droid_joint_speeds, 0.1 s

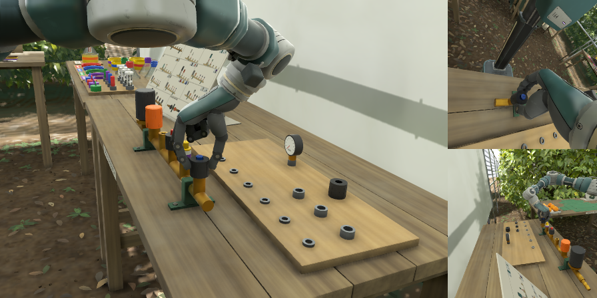R joints 112 53 -122 95 -44 90 66, 434 -220 107, -1 -1 -100, -82 57 0, 27, tips 14 23 124, 24 65 125, 7 65 126, -10 43 56, -22 42 51. Torso joints 662. Base. Camera 143 -802 369, 48 81 -34, 87 -49 4

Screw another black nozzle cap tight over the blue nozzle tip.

[0.22, 0.68, -0.11, 0.53, -0.13, -1.12, 1.65, 0.87, 0.000, 0.000, 0.000, 0.000, 0.000, 0.000, 0.000, 0.000, 0.000, 0.000, 0.000, 0.000, 0.000, 0.000, 0.000, 0.000, 0.000, 0.000, 0.00]
